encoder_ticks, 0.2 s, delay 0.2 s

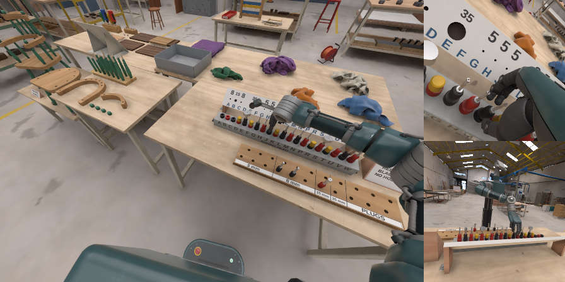R joints 83 40 -98 89 46 -64 78, 663 -157 101, 3 1 -100, 97 -26 3, 29, tips 14 24 124, 24 68 125, 6 68 125, -10 41 58, -22 40 52. Torso joints 742. Base. Camera 128 13 616, 59 13 -79, 22 -98 0
2991,2503,934,3055,2570,1325,2940,29,14,24,124,24,68,125,6,68,125,-10,41,58,-22,40,52,742,0,0,2048

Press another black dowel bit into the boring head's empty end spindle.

3075,2557,947,3140,2646,1261,2902,38,15,21,124,24,73,125,6,73,126,-10,40,66,-22,39,58,740,0,0,2048
